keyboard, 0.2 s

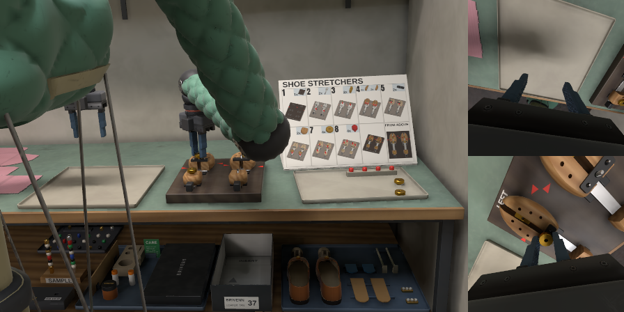R -127 418 1439, 0 100 0, 70 0 -72, 27. L -441 335 1412, 0 100 0, 100 0 -9, 70. Base. Camera 507, -1 29 96, 100 5 0

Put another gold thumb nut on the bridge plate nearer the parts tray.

R> e25 j1 x27
